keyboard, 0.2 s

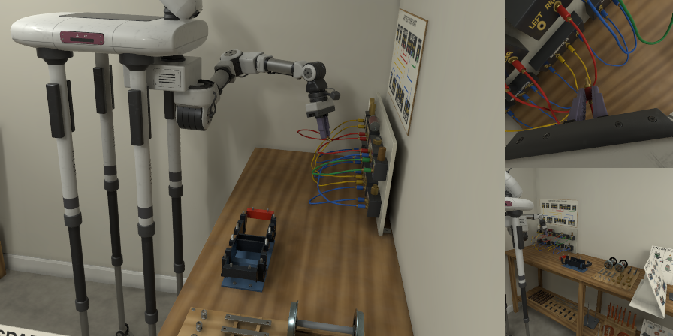R 277 502 1600, 24 95 -19, -66 1 -76, 12. Base. Camera 717, 1 37 93, 100 -4 0

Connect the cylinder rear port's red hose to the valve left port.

> d18 f2 s10 k3 q10 l4 x12
